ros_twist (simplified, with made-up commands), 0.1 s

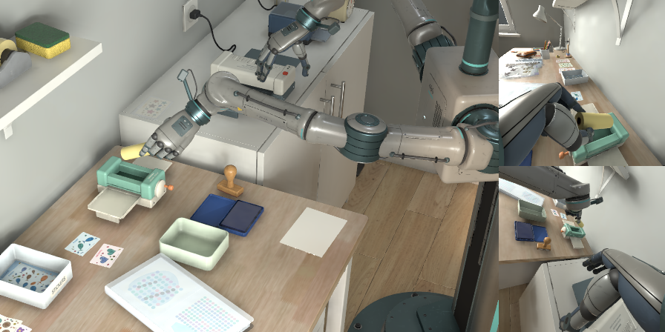R 480 -139 219, 0 0 -100, 98 18 0, 93, tips 15 -10 122, 21 103 119, 4 105 123, -13 105 119, -28 101 98. L 821 51 145, 56 -35 -75, -53 -85 0, 9, tips 15 -25 122, 16 -65 123, 7 -33 70, -8 -29 65, -17 -31 56. Camera 776 1657 1233, -10 -81 -58, -99 11 2

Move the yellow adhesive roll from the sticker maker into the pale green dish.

right_twist: {linear: {x: 0.000, y: 0.000, z: 0.000}, angular: {x: 0.00, y: 0.00, z: 0.00}}
right_gripper: {position: 0.093}
right_thumb: {thumb_x: 0.000, thumb_y: 0.000, thumb_z: 0.000}
right_index: {index_x: 0.000, index_y: 0.000, index_z: 0.000}
right_middle: {middle_x: 0.000, middle_y: 0.000, middle_z: 0.000}
right_ring: {ring_x: 0.000, ring_y: 0.000, ring_z: 0.000}
right_little: {little_x: 0.000, little_y: 0.000, little_z: 0.000}
left_twist: {linear: {x: -0.077, y: 0.155, z: 0.018}, angular: {x: 0.00, y: 0.00, z: 0.00}}
left_gripper: {position: 0.000}
left_thumb: {thumb_x: 0.000, thumb_y: 0.000, thumb_z: 0.000}
left_index: {index_x: 0.000, index_y: 0.000, index_z: 0.000}
left_middle: {middle_x: 0.000, middle_y: 0.000, middle_z: 0.000}
left_ring: {ring_x: 0.000, ring_y: 0.000, ring_z: 0.000}
left_little: {little_x: 0.000, little_y: 0.000, little_z: 0.000}
